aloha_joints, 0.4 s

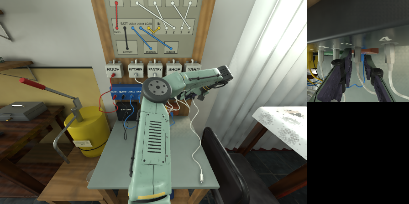R joints -5 118 99 75 -81 -103 -55, 832 -210 240, 46 46 -75, 0 -85 -52, 23. Torso joints 609. Base. Head 0 33. Camera 245 0 579, 84 0 -54, 0 -100 0
[-0.094, 2.062, 1.733, 1.302, -1.409, -1.806, -0.952, 0.19, 0.609, 0.000, 0.000, 0.000, 0.000, 0.570]

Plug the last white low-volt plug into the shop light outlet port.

[-0.070, 2.088, 1.720, 1.289, -1.429, -1.835, -0.946, 0.19, 0.608, 0.000, 0.000, 0.000, 0.001, 0.570]
